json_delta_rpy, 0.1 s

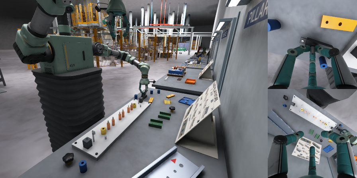R 379 48 539, 0 0 -100, 0 100 0, 57, tips 0 -36 146, 32 18 146, -32 18 146. L 332 525 48, 0 0 -100, 76 -65 0, 11, tips 0 15 146, 12 -7 147, -10 -5 146. Base. Camera 801 -543 492, -45 83 -33, 88 48 1

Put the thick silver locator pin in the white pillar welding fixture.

{"left": {"position": {"x": 0.0, "y": 0.0, "z": 10.9}, "grip": 0.00}}
